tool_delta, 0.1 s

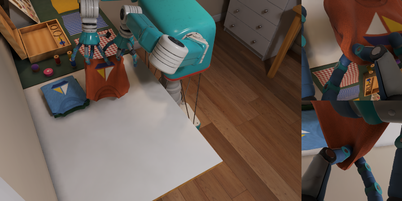R -258 729 843, -9 91 -40, -14 -41 -90, 4, tips 0 -7 124, 84 0 118, 0 11 124, -75 0 122. L -131 731 871, -28 96 1, -35 -10 -93, 3, tips 0 9 124, 75 0 122, 0 -7 124, -75 0 122. Base. Camera 982, 0 76 65, 100 0 0

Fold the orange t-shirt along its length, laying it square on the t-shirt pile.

R500500500500500500496t500514492i501500500m500480488r500500500 L500501500500500500497t500487493i499500500m500518488r500500500 B522496546
